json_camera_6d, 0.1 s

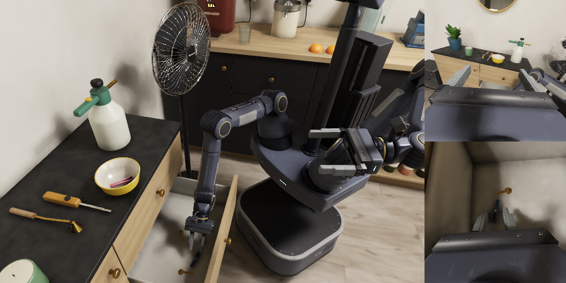R -67 443 1109, -14 99 2, -98 -14 17, 34. L 257 22 643, -99 1 11, 7 -68 73, 110. Camera 1110, 0 -77 -64
{"right": {"position": [-0.067, 0.443, 1.109], "rotation": [-0.170, -0.007, -0.986, -0.976, -0.140, 0.169], "gripper": 0.034}, "left": {"position": [0.257, 0.022, 0.643], "rotation": [-0.078, -0.732, -0.677, 0.075, -0.682, 0.728], "gripper": 0.110}}

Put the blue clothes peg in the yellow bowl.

{"right": {"position": [-0.068, 0.445, 1.109], "rotation": [-0.166, -0.006, -0.986, -0.977, -0.138, 0.165], "gripper": 0.034}, "left": {"position": [0.257, 0.022, 0.643], "rotation": [-0.077, -0.732, -0.676, 0.075, -0.681, 0.729], "gripper": 0.110}}
